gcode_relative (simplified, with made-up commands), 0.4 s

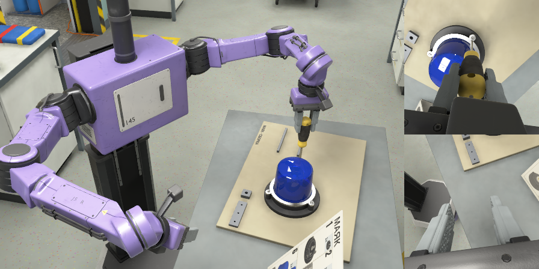R 560 -200 1082, -24 67 -71, 94 34 0, 50. L 500 303 1087, 0 0 -100, 57 82 0, 32. Base. Camera 1110 -572 1864, -62 50 -61, 64 76 -3

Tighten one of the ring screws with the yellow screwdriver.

T2 G91 G1 X-0.3 Y1.1 Z0.4 A0.0 B0.2 C43.9 S0.0
